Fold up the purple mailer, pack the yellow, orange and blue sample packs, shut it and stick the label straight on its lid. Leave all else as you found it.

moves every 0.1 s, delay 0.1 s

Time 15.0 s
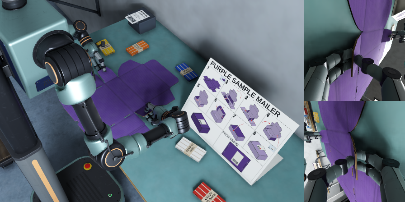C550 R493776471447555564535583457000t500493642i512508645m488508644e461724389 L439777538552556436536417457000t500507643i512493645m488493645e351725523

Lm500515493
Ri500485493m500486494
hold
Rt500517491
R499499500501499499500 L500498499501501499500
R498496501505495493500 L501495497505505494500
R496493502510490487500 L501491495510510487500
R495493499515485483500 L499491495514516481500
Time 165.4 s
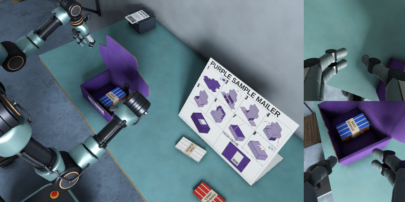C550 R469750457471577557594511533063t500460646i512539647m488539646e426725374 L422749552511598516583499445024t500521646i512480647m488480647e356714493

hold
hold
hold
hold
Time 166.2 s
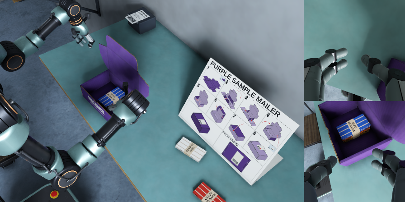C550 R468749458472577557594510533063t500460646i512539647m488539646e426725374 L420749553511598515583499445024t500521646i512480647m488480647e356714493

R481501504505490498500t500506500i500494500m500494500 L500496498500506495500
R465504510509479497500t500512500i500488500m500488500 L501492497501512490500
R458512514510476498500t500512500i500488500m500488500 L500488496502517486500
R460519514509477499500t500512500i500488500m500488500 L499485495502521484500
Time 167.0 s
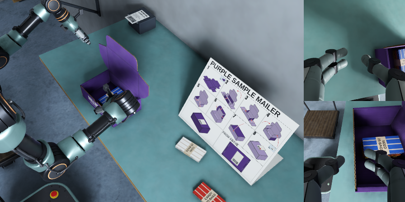C550 R449756465452570554575500566033t500475645i512525647m488526646e417726381 L422739549550586504545478414024t500521646i512480647m488480647e338717497

Rt500500501i500499500m500499500 L508479490500523483500
Rt500504499i500497499m500497499 L509478489500524483500
Rt500501500i500499500m500498500 L512479488501524483500
Ri500499500 L515479487501524483500
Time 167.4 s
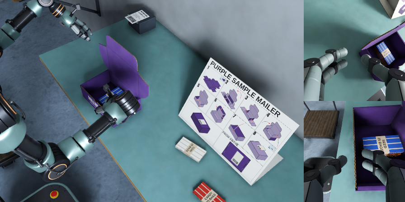C550 R449756464452570554575500566025t500479645i512521646m488521646e417726381 L426730545568571483506472404024t500521646i512480647m488480647e330714503

L517480484501524483500
L518480483501523483500
L519480483501523482500
L520481483501523482500
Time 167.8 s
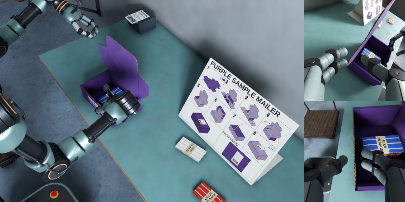C550 R449756464453570554575500566024t500479646i512520646m488520646e417726381 L434721538574553458465477409024t500521646i512480647m488480647e336711507

L521481482501523483500
L521481483501523483500
L517484485501519486500
L513487488501515489500
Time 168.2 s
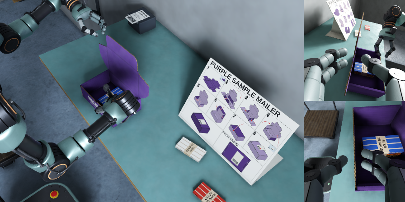C550 R449756464453570554575500566024t500479646i512520646m488520646e417726381 L443713531567535434432491427024t500521646i512480647m488480647e350705509

L506492493501508494500
hold
hold
hold
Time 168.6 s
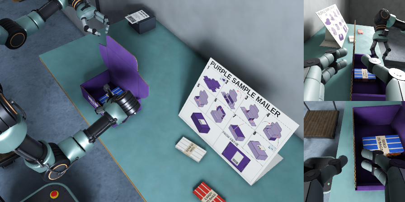C550 R449756464452570554575500566024t500479646i512520646m488520646e417726381 L445711528562531428425498434024t500521646i512480647m488480647e357700510

R499510501 L504502492
R497521504500499500500t500502500i500498500m500498500 L510505484500499500500m500501500
R494524506t500504499 L514506481t500496499i500503499m500504499
R493520507t500504500i500497500m500497500 L513506483t500496500i500504500m500504500
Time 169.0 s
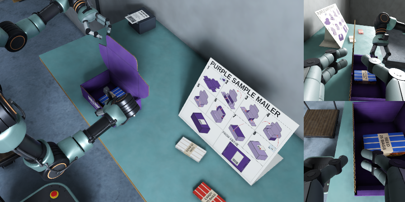C550 R448762466452570553574501567022t500480646i512520646m488519646e416726382 L448712524563531428425497434024t500521646i512480647m488480647e358702508

R493513506t500504499 L509504487t500495499i500504499m500504499
R495507504t500511495i500491497m500491497 L506502491t500488496i500510497m500510497
Rt500502500i500499500m500499500 Lt500498500i500501500m500502500
R499499500t500507498i500494498m500494498 L500500498t500493497i500506498m500506498
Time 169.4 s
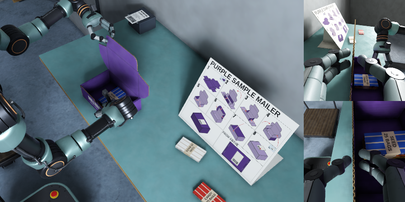C550 R446767468452570553574500567009t500489643i512514645m488514645e414726384 L452714520563531428425497433007t500512643i512487645m488488645e360704504

Rt500509497i500493498m500493498 Lt500502503i500499502m500500502
R499499499t500517492i500486495m500486495 Lt500499502i500502501m500502501
Rt500517491i500487495m500487495 Lt500500502m500502501
Rt500516491i500486494m500486494 Lt500496500i500504500m500504500
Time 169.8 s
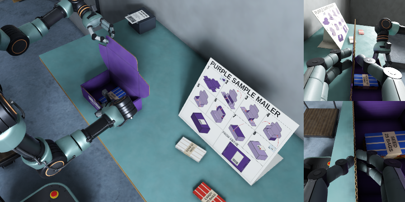C550 R446767468452570553574500567000t500494642i512509644m488509644e414726384 L453715520563531428425497433006t500511645i512488646m488489646e360704504

Rt500516491m500486494 Lt500495500i500504500m500505500
Li500504500m500505500
Rt500517491 Lt500501500i500504501m500499500
Rm500486494 Lt500498499i500499500m500502499
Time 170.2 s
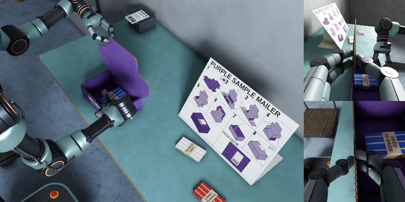C550 R446767468452570553574500567000t500494642i512508644m488509644e414726384 L452715520563531429425497433000t500509646i512491647m488491647e360704504

Lt500489495i500506497m500509496
Lt500479489i500513493m500516492
Lt500475485i500518490m500521489
L499498499i500518491
Lt500477486m500520490
hold
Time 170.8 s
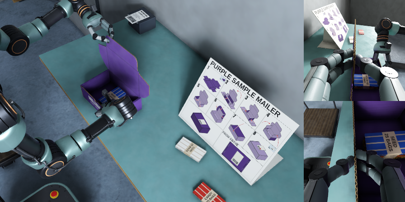C550 R446767468452570553575500567000t500494642i512509644m488509644e414726384 L453715520563531429425497433000t500507645i512493646m488492646e360704504

hold
hold
hold
L500498498
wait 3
R500501498 L496498496506500493500
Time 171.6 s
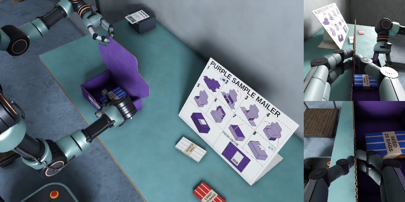C550 R446767468452570553574500567000t500494642i512509644m488509644e414726384 L453714519563531429425497433000t500507645i512493646m488492646e360704504

R500502498 L492499493512500486500
R499502498 L489500490517500481500
R499502498500500500500 L487501489521500477500
Ri500486494m500485493 L487504488522500475500
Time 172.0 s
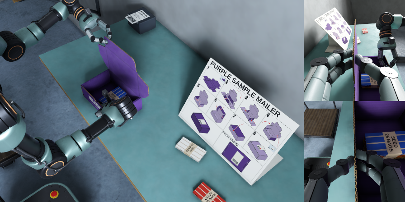C550 R446767468452570554574500567000t500494642i512509644m488509644e414726384 L450714517569530434427522435000t500507645i512492646m488494646e354710500

L487506488521501474500i500521490m500517492
L488508489522502473500
L489510490522502473500t500477487i500523488m500515492
L490513491522501474500
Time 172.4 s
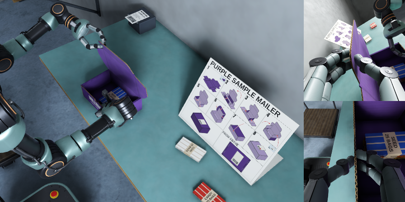C550 R446767468452569554574500567000t500495642i512509644m488509644e414726384 L445716513578522442445567450000t500506645i512489647m488495646e342719493

L492515492523501474500
L494517494523502474500t500478487i500525487
L495518495523503475500
L497518496523502475500
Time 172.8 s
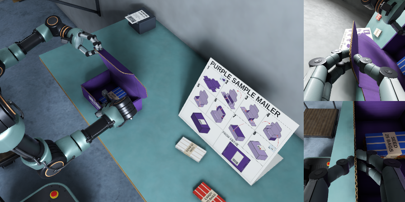C550 R446767468452569554575499567000t500495642i512509644m488509644e414726384 L441721509583508445477595478000t500506645i512489647m488494646e335723487

L499517498523502475500
L500517499523502475500
L502516501523502476500
L504516502523502476500
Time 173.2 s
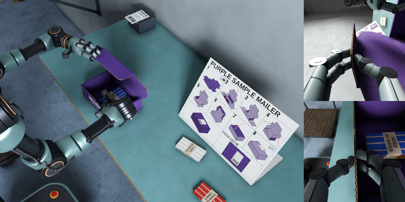C550 R446767468452569554574500567000t500495642i512509644m488509644e414726384 L440728508582495443515598513000t500506645i512490647m488494646e336723486

L504515503523502476500
L504512503520501479500
L504508503516501484500
L502504501509501492500
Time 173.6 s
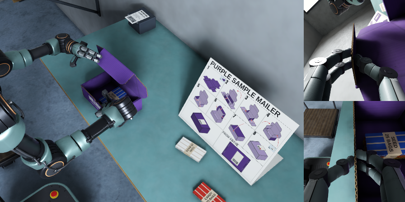C550 R446767468452569554574500567000t500495642i512509644m488509644e414726384 L442734510578486439547578542000t500506645i512490647m488494646e344720490

L501501500502500500500
L498496498492500510500
L497492496483500518500
L496488496477499525500
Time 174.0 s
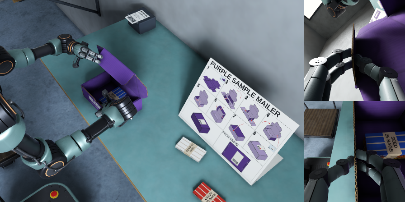C550 R446767468452569554574500567000t500495642i512509644m488509644e414726384 L442734510577486438548576543000t500506645i512490647m488493646e345719491

L497485497473499530500
L499483498472498531500
L500481499472498531500
L502480501472498531500t500479488m500519491
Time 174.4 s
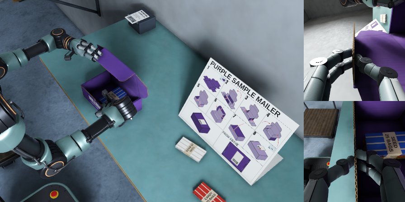C550 R446767468452569554574500567000t500495642i512509644m488509644e414726384 L441729509582497444511599510000t500506645i512491646m488493646e337723487

L504481503473498531500
R499500498 L506483504475499528500
R499499498t500513493i500488495m500487494 L506486505479499524500t500483491i500518491m500515494
R499499499t500505497i500495498m500495498 L504491503488499514500t500493497i500507497m500506498
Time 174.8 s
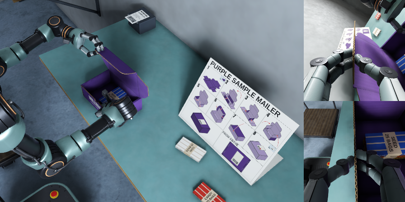C550 R446767468452570554574500567000t500495642i512509644m488509644e414726384 L443721511582512444467589470000t500506645i512492646m488493646e337721489

Rt500499500i500501500m500501500 L500495500496500505500t500501500i500499500m500499500
Rt500498500i500502500m500502500 L499498498499500501500t500502500i500498500m500498500
R499499499t500498500i500503500m500503500 Lt500502500i500497500m500497500
Rt500497500i500504500m500504500 Lt500503500i500496500m500496500
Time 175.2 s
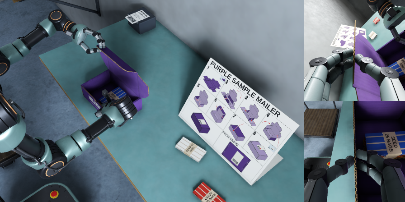C550 R446767468452570553574500567001t500492643i512511645m488511645e414726384 L444719512581517443456580460001t500509645i512490646m488491647e339720491

Rt500491501i500508501m500508501 L499499499t500512499i500490500m500490499
Rt500490502i500506501 Lt500511500i500492500m500491500
Rt500491502i500505501m500505501
hold
